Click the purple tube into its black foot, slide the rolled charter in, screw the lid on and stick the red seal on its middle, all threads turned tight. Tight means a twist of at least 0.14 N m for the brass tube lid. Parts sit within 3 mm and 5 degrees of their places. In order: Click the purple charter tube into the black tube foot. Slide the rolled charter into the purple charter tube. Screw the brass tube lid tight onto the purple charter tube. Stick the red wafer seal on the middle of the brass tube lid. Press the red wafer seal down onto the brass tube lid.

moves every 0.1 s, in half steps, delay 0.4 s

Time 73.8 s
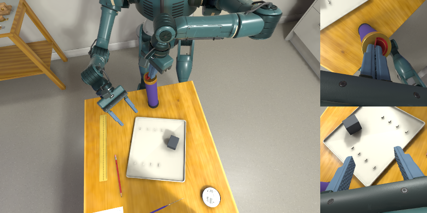C563 R469663313556564447432500427068e422667404 L492640346478597496434488574000e579591360

hold
L500504500
L500506500502498501500
hold
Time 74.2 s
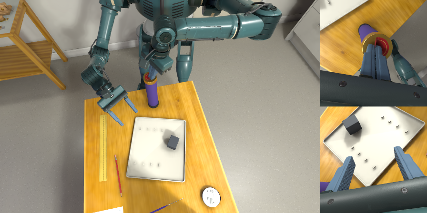C563 R469663313556564447432500427068e422667404 L492640346478597496434488574000e579591360

hold
L500504500
L500500500500500500512
hold
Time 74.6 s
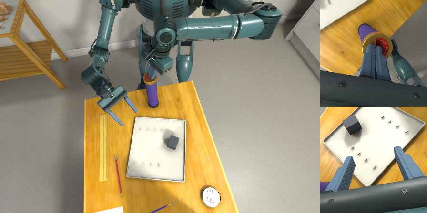C563 R469663313556564447432500427068e422667404 L492640346477597496433488573000e579592360

hold
hold
hold
L498496499
L499488497501500498500
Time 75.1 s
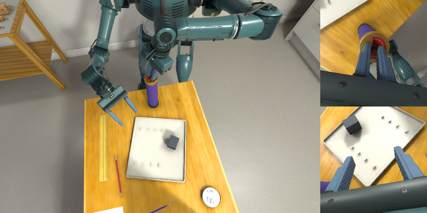C563 R469663313556564447432500427068e422667404 L492640346477597496433488573012e579591360

L499482497
L498482499501500496500
L496486505504502491500
L493490508504502484500
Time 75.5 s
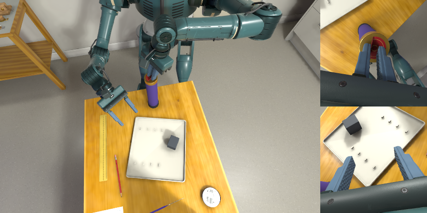C563 R469663313556564447432500427068e422667404 L492639346478597496433488573013e579591360

L489498511505500483500
L488504513504500484500
L492508510506502485500
L497510503505502487500
